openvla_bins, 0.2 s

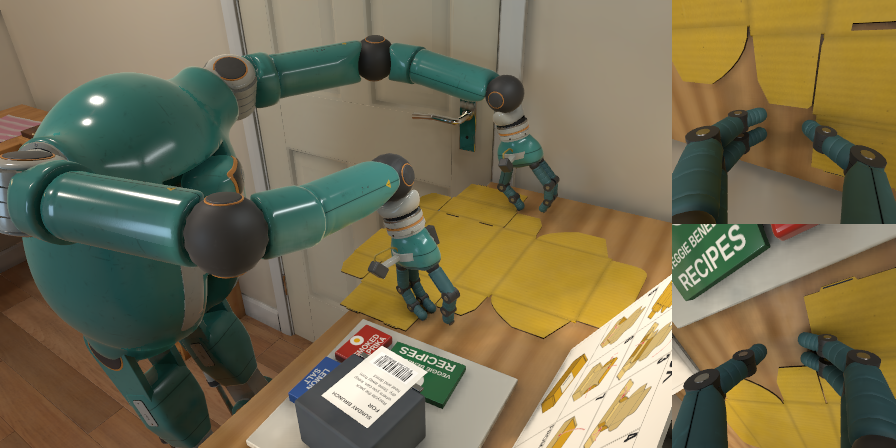R 160 140 917, 35 89 30, -52 -8 85, 33, tips 0 -27 145, 12 22 145, -12 25 146. L 403 -43 1177, 34 88 33, -71 1 70, 36, tips 0 28 145, 12 -26 147, -12 -26 147. Base. Camera 1503, -9 -86 -51

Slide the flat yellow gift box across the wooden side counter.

127 128 129 128 128 128 90 128 128 128 128 130 128 128 128 128 127 128 128 128 127 129 91 128 128 128 128 128 128 128 128 128 128 128 128
